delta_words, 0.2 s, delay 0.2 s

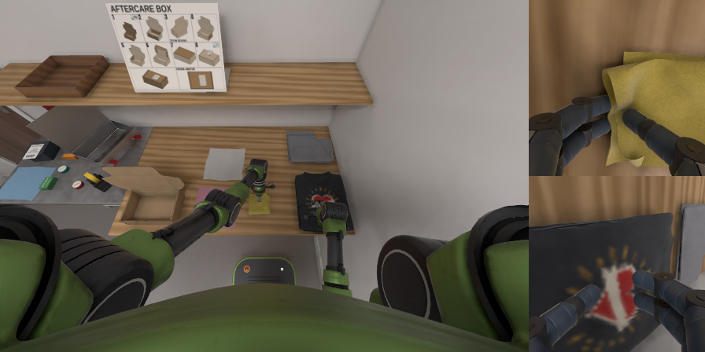R 255 845 295, 0 77 64, 0 -64 77, 30, tips 0 -24 145, 12 23 147, -12 23 147. L -28 953 420, 0 100 10, 0 10 -100, 9, tips 0 14 145, 12 -12 147, -12 -12 146. Base. Head 0 60. Camera 975, 0 87 50, 100 0 0

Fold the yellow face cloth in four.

R right 0 close 1t500500500i500500500m500500500 L right 2 up 23 away 13 tipaway 9 open 16t500508500i500492500m500492500 B500500500 E499500
